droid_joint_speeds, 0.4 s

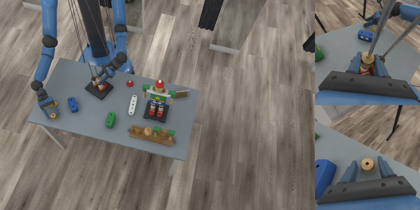R joints 25 31 50 50 -46 114, 733 -389 34, 80 23 -56, 27 -96 -1, 59. L joints -9 21 89 49 -82 120, 599 -36 155, 23 -79 -57, -96 -27 0, 38. Torso joints 593. Base. Camera 1575 38 1637, -42 16 -89, 26 97 5

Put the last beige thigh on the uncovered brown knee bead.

[0.00, 0.02, -0.09, 0.05, 0.04, -0.07, 0.79, 0.00, 0.00, 0.00, 0.00, 0.00, 0.00, 0.99, 0.000, 0.000, 0.000, 0.000]
